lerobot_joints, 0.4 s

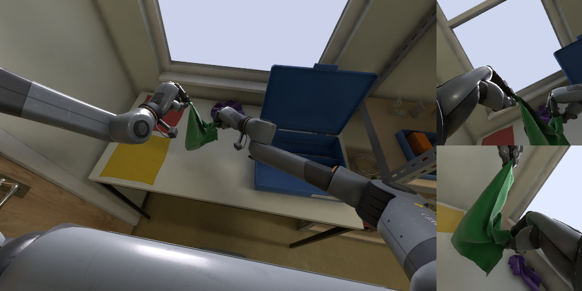R joints 43 29 -72 77 5 -2 55, 607 102 971, 24 47 -85, 55 66 51, 0, tips 15 46 124, 24 53 126, 6 51 125, -13 47 121. L joints -67 141 26 118 -40 -52 170, 556 199 1130, 60 -25 -76, -79 0 -62, 0, tips 17 -38 125, 24 -52 125, 6 -52 125, -13 -48 121. Torso joints 813. Base. Head 10 56. Camera 120 12 1556, 55 10 -83, 17 -99 0
{"right_j1.pos": 42.6, "right_j2.pos": 28.6, "right_j3.pos": -71.8, "right_j4.pos": 76.6, "right_j5.pos": 4.7, "right_j6.pos": -2.3, "right_j7.pos": 55.2, "right_grip.pos": 0, "right_thumb_x.pos": 14.6, "right_thumb_y.pos": 45.5, "right_thumb_z.pos": 123.5, "right_index_x.pos": 23.9, "right_index_y.pos": 52.6, "right_index_z.pos": 125.6, "right_middle_x.pos": 5.6, "right_middle_y.pos": 50.9, "right_middle_z.pos": 125.2, "right_ring_x.pos": -12.6, "right_ring_y.pos": 47.4, "right_ring_z.pos": 121.0, "left_j1.pos": -66.6, "left_j2.pos": 141.4, "left_j3.pos": 25.7, "left_j4.pos": 118.2, "left_j5.pos": -39.8, "left_j6.pos": -51.5, "left_j7.pos": 170.3, "left_grip.pos": 0, "left_thumb_x.pos": 16.6, "left_thumb_y.pos": -37.6, "left_thumb_z.pos": 124.7, "left_index_x.pos": 23.9, "left_index_y.pos": -51.6, "left_index_z.pos": 125.2, "left_middle_x.pos": 5.6, "left_middle_y.pos": -52.1, "left_middle_z.pos": 125.2, "left_ring_x.pos": -12.6, "left_ring_y.pos": -47.9, "left_ring_z.pos": 121.4, "t1.pos": 813.0, "forward.pos": 0.0, "left.pos": 0.0, "turn_left.pos": 0.0, "pan.pos": 9.9, "tilt.pos": 56.0}

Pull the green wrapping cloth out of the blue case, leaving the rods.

{"right_j1.pos": 49.7, "right_j2.pos": 20.1, "right_j3.pos": -79.8, "right_j4.pos": 62.4, "right_j5.pos": 9.1, "right_j6.pos": 6.2, "right_j7.pos": 54.4, "right_grip.pos": 0, "right_thumb_x.pos": 20.9, "right_thumb_y.pos": 72.6, "right_thumb_z.pos": 110.9, "right_index_x.pos": 22.0, "right_index_y.pos": 34.7, "right_index_z.pos": 117.9, "right_middle_x.pos": 5.6, "right_middle_y.pos": 41.9, "right_middle_z.pos": 120.6, "right_ring_x.pos": -12.1, "right_ring_y.pos": 47.4, "right_ring_z.pos": 120.9, "left_j1.pos": -66.6, "left_j2.pos": 141.4, "left_j3.pos": 25.7, "left_j4.pos": 118.2, "left_j5.pos": -39.9, "left_j6.pos": -51.5, "left_j7.pos": 170.4, "left_grip.pos": 0, "left_thumb_x.pos": 20.7, "left_thumb_y.pos": -67.7, "left_thumb_z.pos": 111.8, "left_index_x.pos": 21.9, "left_index_y.pos": -32.8, "left_index_z.pos": 117.3, "left_middle_x.pos": 5.6, "left_middle_y.pos": -42.5, "left_middle_z.pos": 120.4, "left_ring_x.pos": -12.6, "left_ring_y.pos": -48.1, "left_ring_z.pos": 121.3, "t1.pos": 813.0, "forward.pos": 0.0, "left.pos": 0.0, "turn_left.pos": 0.0, "pan.pos": 9.9, "tilt.pos": 56.1}
